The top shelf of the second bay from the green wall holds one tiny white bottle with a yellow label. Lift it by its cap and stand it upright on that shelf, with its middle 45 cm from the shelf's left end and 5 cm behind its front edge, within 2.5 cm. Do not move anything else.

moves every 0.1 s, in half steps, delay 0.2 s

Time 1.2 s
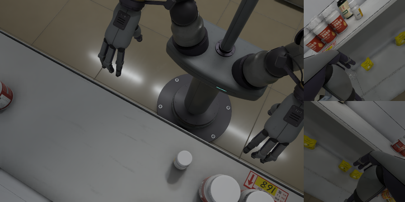C570 R486670347500600500446500416106t516488636i528615637m505616638r482616634 L576669290500600500555500584106t517512636i528385637m505384638r482384634

hold
Rm500498500
Rm500480500r501490502
Rm500458495r504459498
Rm500435476r506431479
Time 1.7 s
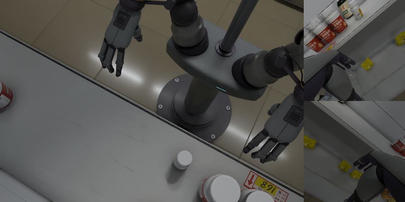C570 R486670347500600500446500416106t516488636i528615637m506615638r482616634 L576669290500600500555500584106t517512636i528385637m505384638r482384634

Rm500440461r505430459
Rr503457463
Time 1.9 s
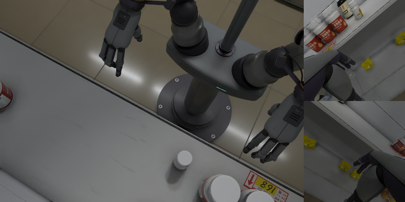C570 R486670347500600500446500416096t516488636i528615637m506586637r485591635 L576669290500600500555500584106t517512636i528385637m505384638r482384634

Rr501481473
Rr500494487
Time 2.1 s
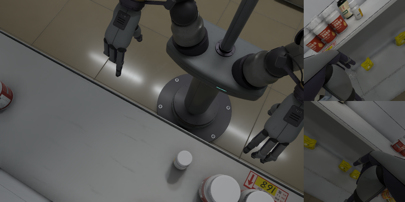C570 R486670347500600500446500416075t516488636i528615637m505544611r489541609 L576669290500600500555500584106t517512636i528385637m506384638r482384634

Ri500499500m500499498r500497492
R500486497497502497500t500506501i499494501
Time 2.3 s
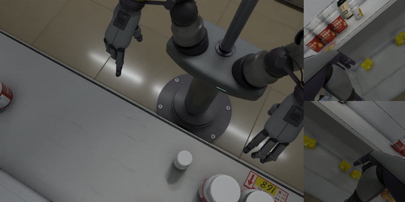C570 R486670347500600500446500416072t517488636i528615637m506537600r489533594 L576669290500600500555500584106t517512636i528385637m506384638r482384634

R496464493493506493500t500511501i499488501
R498440483490512485500t500512501i499486501
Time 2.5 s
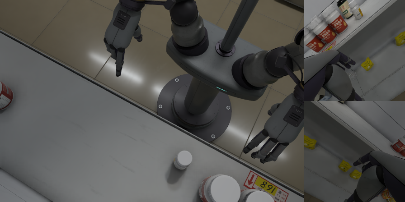C570 R486669347500600500446500416071t517488636i528614637m506537599r489531589 L576669290500600500555500584106t517512636i528385637m506384638r482384634

R503422470486514481500t500512500i499488500
R514414458483516478500t500511500i499490500
